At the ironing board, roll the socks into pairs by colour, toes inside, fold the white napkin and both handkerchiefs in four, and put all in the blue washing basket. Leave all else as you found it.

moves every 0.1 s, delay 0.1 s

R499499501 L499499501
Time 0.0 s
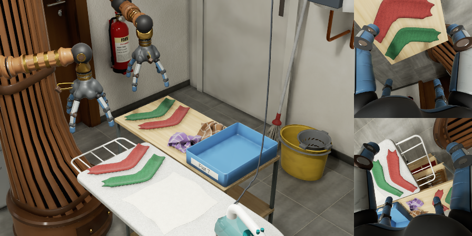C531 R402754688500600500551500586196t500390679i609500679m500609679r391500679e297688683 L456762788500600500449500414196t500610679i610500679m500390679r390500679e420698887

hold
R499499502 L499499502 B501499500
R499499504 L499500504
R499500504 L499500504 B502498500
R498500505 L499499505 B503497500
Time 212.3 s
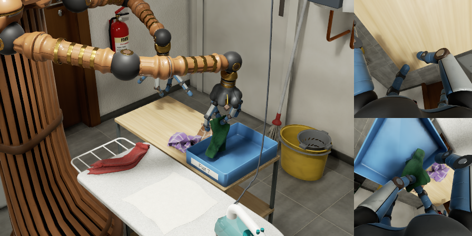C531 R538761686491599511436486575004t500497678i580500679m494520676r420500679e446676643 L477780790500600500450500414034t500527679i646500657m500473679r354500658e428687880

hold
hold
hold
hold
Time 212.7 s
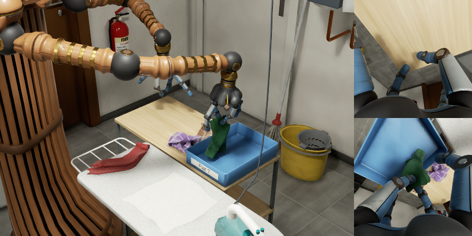C531 R538761686491599511436486575004t500497678i580500679m494520676r420500679e446676643 L477780790500600500450500414034t500527679i646500657m500473679r354500658e428687880

hold
hold
hold
hold
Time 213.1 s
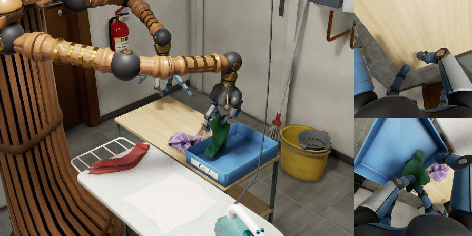C531 R538761686491599511436486575004t500497678i580500679m494520676r420500679e446676643 L477780790500600500450500414034t500527679i646500657m500473679r354500658e428687880

hold
R496494499500501500500
R492488498500503500500e500492494
R488477497500506500500
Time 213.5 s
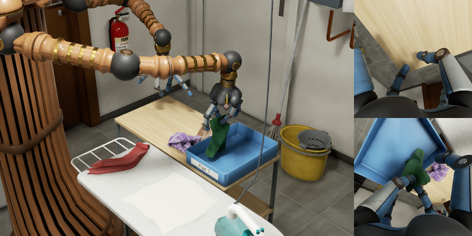C531 R537759686491599511437486577004t500497678i580500679m494520676r420500679e446674640 L477780790500600500450500414034t500527679i646500657m500473679r354500658e428687880

R484468496500508500500
R480467495500511500500
R478470495501513500500
R476481496501514501500e491491475
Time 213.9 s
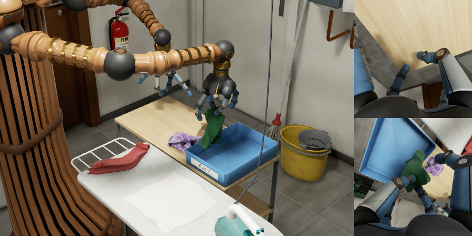C531 R530746684494599512451487586004t500497678i580500679m494520676r420500679e442668625 L476780790500600500450500414034t500527679i646500657m500473679r354500658e428687880

R476492497501515501500
R477497497501515501500
R476498497501516501500
R476498497501516501500
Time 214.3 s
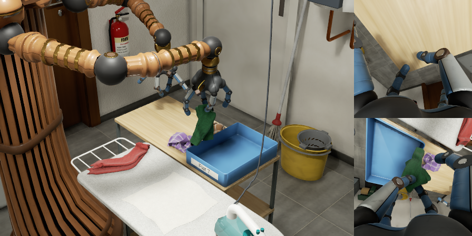C531 R520744683497599513473487595004t500497678i580500679m496521676r420500679e436666614 L477780790500600500450500414034t500527679i646500657m500473679r354500658e428687880

R475498497501516501500e490498482
R475498497500516501500
R476498498500515500500
R477499498500515501500
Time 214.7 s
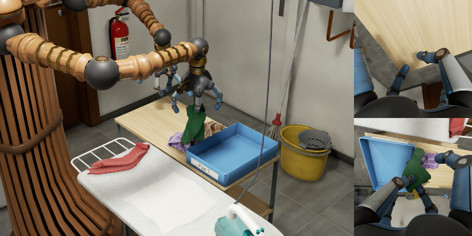C531 R510743682501599513497487599004t500497679i580500679m497521677r420500679e430665604 L476780790500600500450500414034t500527679i646500657m500473679r354500658e428687880

R476499498501516501500
R477499497501516500500
R478499497500516500500e491496488
R478499498500516501500
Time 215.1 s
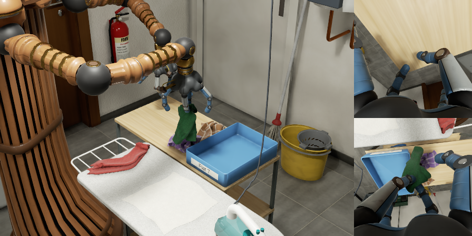C531 R500743682504599513522486597004t500497679i580500679m498521677r420500679e425665597 L477780790500600500450500414034t500527679i646500657m500473679r354500658e428687880

R479499498500515501500
R481501497501515501500
R482504497501516500500
R482508497500516500500
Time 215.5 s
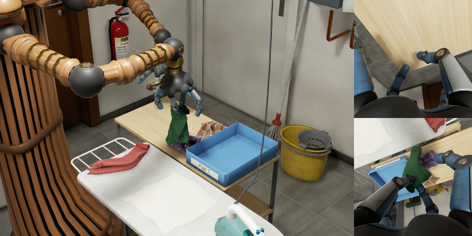C531 R492744681507599512545486588004t500497679i580500679m500521677r420500679e420665592 L477780790500600500450500414034t500527679i646500657m500473679r354500658e428687880

R481510497500516501500e494504494
R482513497500515501500e494504494
R483514497500515500500
R485514498500514500500
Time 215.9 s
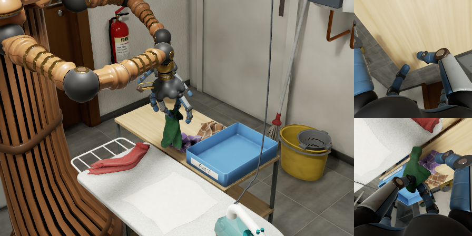C531 R485750680509599510565486575004t500497679i580500679m501521677r420500679e417667589 L477780790500600500450500414034t500527679i646500657m500473679r354500658e428687880

R488512498500512500500
R491508498500508500500
R493505499500505500500
hold
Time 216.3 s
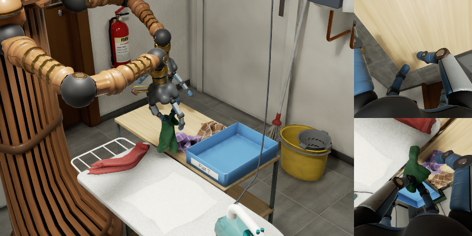C531 R481754679511599509575486565004t500497678i580500679m502521677r420500679e415670588 L477780790500600500450500414034t500527679i646500657m500473679r354500658e428687880

hold
hold
hold
hold
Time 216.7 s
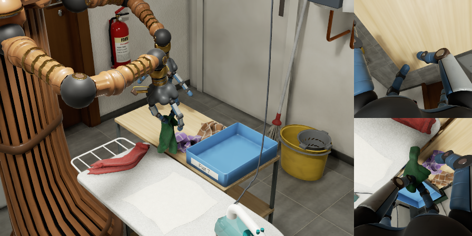C531 R481754679511599509575486565004t500497678i580500679m502521677r420500679e415671588 L477780790500600500450500414034t500527679i646500657m500473679r354500658e428687880

R500500499
hold
hold
hold
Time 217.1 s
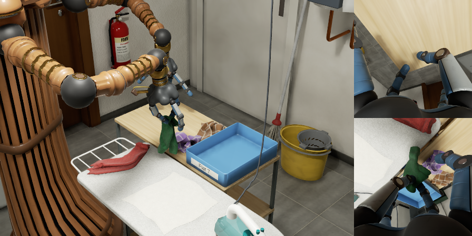C531 R481754679511599509575486565004t500497678i580500679m502521677r420500679e415671588 L477780790500600500450500414034t500527679i646500657m500473679r354500658e428687880

hold
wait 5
R498501499
R497504498
R495509497
